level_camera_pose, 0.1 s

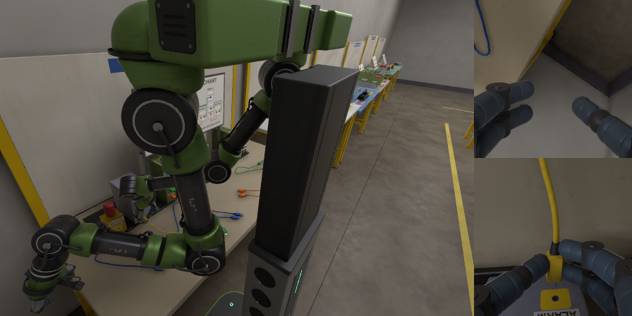R -377 782 779, -15 99 5, -55 -5 -83, 7, tips 0 -11 144, 12 13 147, -12 14 147. L -469 660 375, -29 91 31, -19 26 -95, 32, tips 0 25 145, 12 -24 146, -12 -24 146. Base. Camera 843, 2 50 87, 100 -5 0
R406696445485599505445495417007t500500500i500500500m500500500 L383665344471591531481526405032t500500500i500500500m500500500 B500500500

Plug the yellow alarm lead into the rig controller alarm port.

R404695446484599498450490414000t500510496i500491497m500490496 Lt500501500m500499500
